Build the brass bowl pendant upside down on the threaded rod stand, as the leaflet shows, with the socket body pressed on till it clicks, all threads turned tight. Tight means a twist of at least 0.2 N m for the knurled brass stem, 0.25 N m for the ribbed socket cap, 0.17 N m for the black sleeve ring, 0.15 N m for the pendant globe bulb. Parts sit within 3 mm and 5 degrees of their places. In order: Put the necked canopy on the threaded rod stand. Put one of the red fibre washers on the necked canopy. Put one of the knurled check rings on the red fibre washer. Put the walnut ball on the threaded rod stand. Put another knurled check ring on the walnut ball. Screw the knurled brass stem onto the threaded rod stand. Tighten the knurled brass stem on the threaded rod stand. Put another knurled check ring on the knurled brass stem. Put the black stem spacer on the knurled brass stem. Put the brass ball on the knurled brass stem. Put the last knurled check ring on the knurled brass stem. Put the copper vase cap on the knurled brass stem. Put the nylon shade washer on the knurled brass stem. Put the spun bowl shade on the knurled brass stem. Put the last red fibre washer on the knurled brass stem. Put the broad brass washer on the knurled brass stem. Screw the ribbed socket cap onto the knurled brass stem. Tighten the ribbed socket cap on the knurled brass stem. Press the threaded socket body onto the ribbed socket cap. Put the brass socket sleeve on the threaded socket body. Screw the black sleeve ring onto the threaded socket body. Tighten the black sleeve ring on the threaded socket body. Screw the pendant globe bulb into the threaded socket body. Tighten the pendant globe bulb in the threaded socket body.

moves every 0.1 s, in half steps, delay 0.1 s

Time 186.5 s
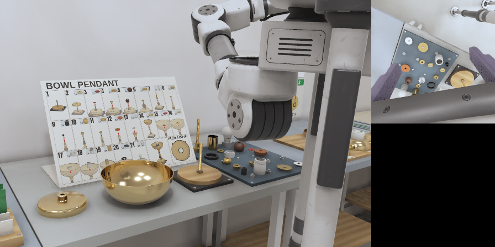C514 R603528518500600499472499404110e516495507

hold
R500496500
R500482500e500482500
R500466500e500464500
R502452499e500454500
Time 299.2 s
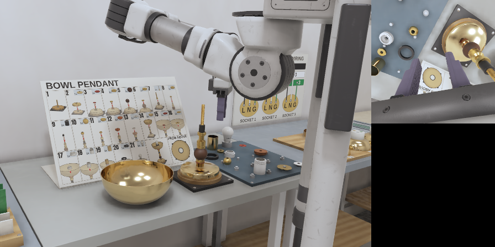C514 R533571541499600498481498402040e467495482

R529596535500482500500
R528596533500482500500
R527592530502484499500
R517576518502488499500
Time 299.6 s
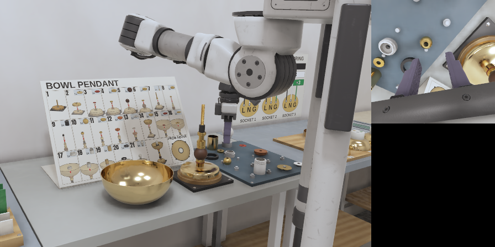C514 R539589547499600498493498400040e472503490

R508556507502492499500
R503530503
hold
R500502500500500500500
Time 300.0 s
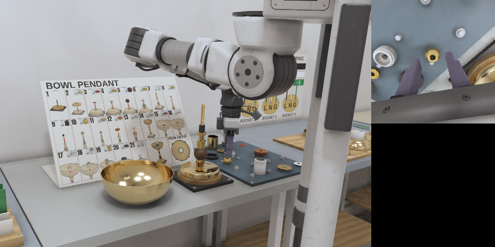C514 R540599549500600499498499400040e474510495

hold
R500502500
R500514500
R498530501
R498534501
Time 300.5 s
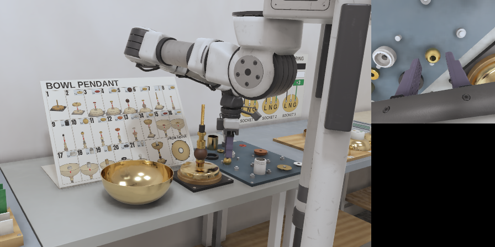C514 R540601549499600499498499400040e474511495

R498530501
R500516500
hold
hold
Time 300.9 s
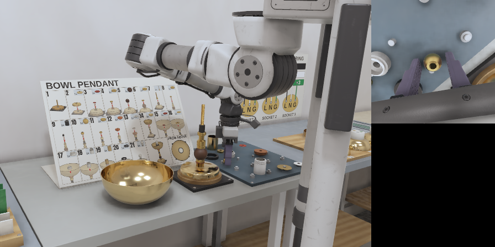C514 R540607549499600499498499400040e475515496

R500500500499500498460
R500502500
hold
hold
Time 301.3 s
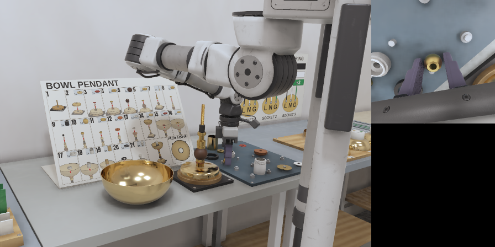C514 R540607549500600498498498400027e475515495

hold
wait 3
R500478500
R497454497500498500500
R491430489501494502500
